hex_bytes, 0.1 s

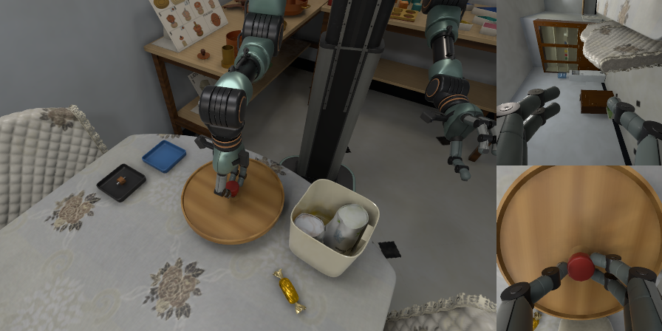R -47 524 398, 0 100 0, 45 0 89, 25, tips 0 -21 145, 12 22 146, -12 21 147. L 454 401 368, -19 3 -98, 1 100 3, 61, tips 0 45 146, 12 -33 147, -12 -32 147. Base. Camera 611, -1 75 66, 100 1 0

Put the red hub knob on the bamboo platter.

800800826800800800EB4800800800800800800800800800800800800800800800856800800800800800800800800800800800800
